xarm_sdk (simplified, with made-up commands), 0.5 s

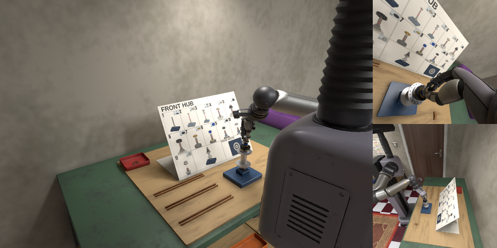R 395 -360 183, 0 1 -100, 75 -66 -1, 9, tips 12 28 105, 21 49 106, 5 51 106, -9 36 47. Base. Camera -15 341 549, 67 -65 -37, -70 -72 -1
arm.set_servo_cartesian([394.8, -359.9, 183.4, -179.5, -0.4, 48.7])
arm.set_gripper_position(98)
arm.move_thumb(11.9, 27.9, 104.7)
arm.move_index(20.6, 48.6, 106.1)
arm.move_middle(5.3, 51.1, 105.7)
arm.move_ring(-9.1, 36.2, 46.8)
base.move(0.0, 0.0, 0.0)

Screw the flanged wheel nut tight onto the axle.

arm.set_servo_cartesian([394.1, -359.0, 183.5, -180.3, 0.1, -3.4])
arm.set_gripper_position(0)
arm.move_thumb(16.9, 43.1, 99.5)
arm.move_index(18.4, 39.8, 102.8)
arm.move_middle(4.6, 41.6, 101.3)
arm.move_ring(-9.2, 36.2, 46.7)
base.move(-0.1, 0.2, 0.0)
